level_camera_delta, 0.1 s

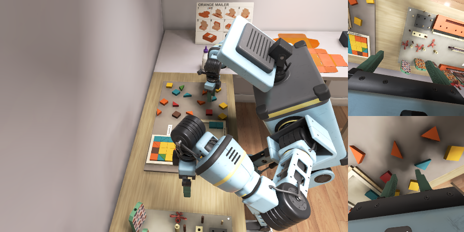R 168 956 1105, 0 100 -1, 47 1 88, 47. L 15 707 439, 0 100 0, -11 0 -99, 110. Base. Camera 1831, -3 70 71, 100 4 0

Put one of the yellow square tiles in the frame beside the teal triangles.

R514501553501513500500 L500500500 B500500500
